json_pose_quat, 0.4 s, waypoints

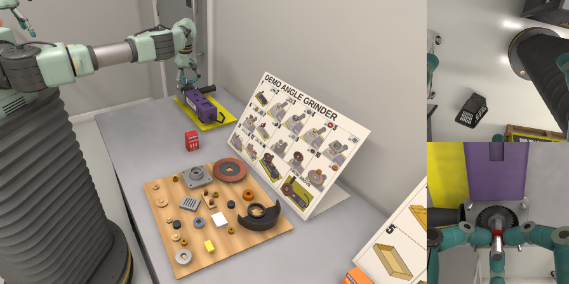R 617 -397 103, 2 4 -100, -30 95 3, 16, tips 0 -17 132, 14 7 132, -14 7 133. L 392 227 338, 0 0 -100, 0 -100 0, 142, tips 0 82 147, 71 -41 147, -71 -41 147. Base. Camera -449 -882 663, 75 25 -61, 32 -95 0
{"right": {"position": [0.617, -0.397, 0.103], "rotation": [0.013, -0.149, 0.989, 0.017], "gripper": 0.016, "thumb": [0.000, -0.017, 0.132], "index": [0.014, 0.007, 0.132], "middle": [-0.014, 0.007, 0.133]}, "left": {"position": [0.392, 0.227, 0.338], "rotation": [0.000, 1.000, 0.000, -0.001], "gripper": 0.142, "thumb": [0.000, 0.082, 0.147], "index": [0.071, -0.041, 0.147], "middle": [-0.071, -0.041, 0.147]}, "base": [0.000, 0.000, 0.000]}

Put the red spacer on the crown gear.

{"right": {"position": [0.618, -0.397, 0.098], "gripper": 0.018, "thumb": [0.000, -0.018, 0.132], "index": [0.015, 0.008, 0.132], "middle": [-0.015, 0.007, 0.133]}}
